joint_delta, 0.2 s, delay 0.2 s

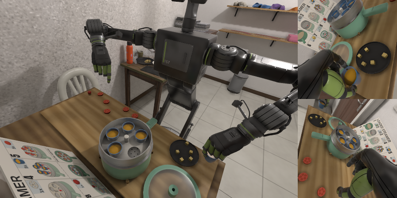R joints 91 67 -75 119 103 -66 -8, 410 -188 1068, 0 1 -100, 50 87 1, 37, tips 15 11 124, 15 82 126, 7 44 74, -10 40 66, -21 39 60. L joints 76 94 -89 120 99 -43 -25, 372 349 928, 2 0 -100, -73 68 -1, 27, tips 15 -18 124, 15 -75 125, 7 -44 64, -10 -42 57, -22 -41 52. Torso joints 425. Base. Camera 772 302 1378, -67 -45 -59, -60 80 8

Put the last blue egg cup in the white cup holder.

R492501504501496501500501t500500500i500500500m500500500r500500499l500500500 L554380558503404412726485t500489498i501512498m500500499r500500500l500500500 T502 B500500500
